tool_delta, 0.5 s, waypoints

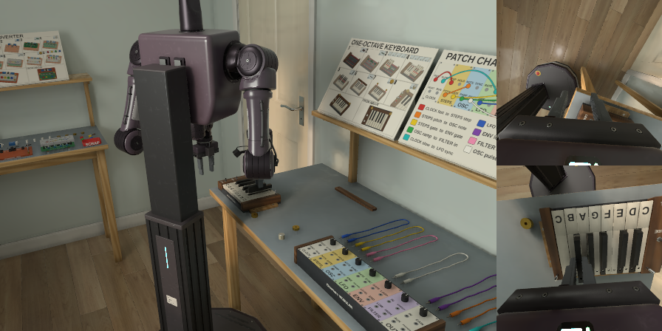R 14 729 1645, 0 100 0, -43 0 90, 10. L -208 726 1801, 0 100 0, 75 0 66, 43. Base. Camera 804, -1 37 93, 100 4 0

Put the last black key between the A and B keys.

R499500503500500500490 L500500500500500500500 B500500500
